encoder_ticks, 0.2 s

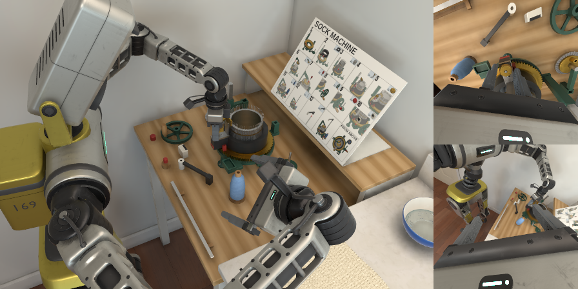R joints 108 69 -87 90 -21 99 -107, 356 -239 469, -34 81 -48, 66 57 49, 110. L joints 90 53 -102 103 87 -79 -150, 442 247 162, 0 0 -100, 34 94 0, 33. Torso joints 478. Base. Camera 170 -702 1061, 20 69 -69, 96 -28 0
3272,2833,1061,3075,1813,3178,835,110,3074,2653,890,3216,3043,1152,340,33,478,0,0,2048

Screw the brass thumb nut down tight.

3272,2832,1061,3075,1813,3179,835,110,3072,2653,894,3216,3042,1149,582,33,478,0,0,2048
